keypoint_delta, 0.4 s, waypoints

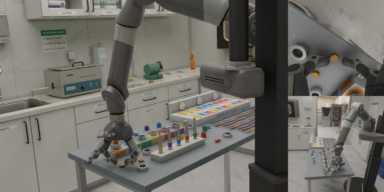R -122 504 1228, 0 100 0, -95 0 30, 28, tips 0 -28 158, 30 125 157, 0 24 160, -30 125 157. Base. Camera 1338, -1 19 98, 100 6 0

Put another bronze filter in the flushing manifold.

R500505500489500504512500496t500505500i500500500m500492500r500500500 B500500500
